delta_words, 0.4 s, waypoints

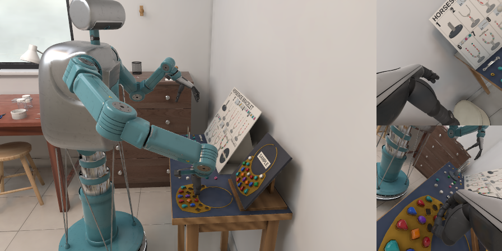R 37 575 825, 0 100 1, -5 -1 100, 0, tips 17 39 106, 19 53 106, 6 43 74. L -1 423 1496, 0 100 0, -100 0 -8, 96, tips 15 12 123, 21 -106 124, 4 -106 125. Base. Camera 581, 1 36 93, 100 -2 0

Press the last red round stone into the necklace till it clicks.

R left 1 up 4 away 1 tipaway 0 open 12t500488503i498515502m500500500 L right 2 near 1 tipaway 0 B500500500
